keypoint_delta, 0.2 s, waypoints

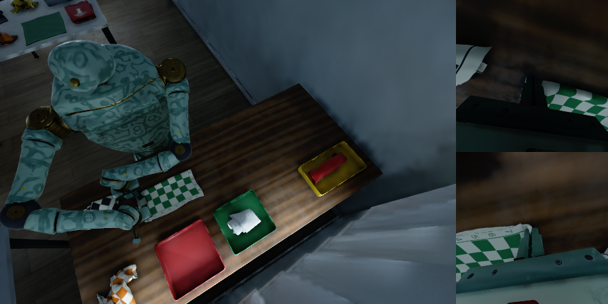R -391 990 119, -5 99 11, -87 1 -49, 3. L -452 991 228, 6 99 -11, 86 0 50, 3. Base. Camera 1005, 0 91 42, 100 0 0

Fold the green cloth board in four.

R501494499502499503494499499 L500494499496501499504501503 B500500500
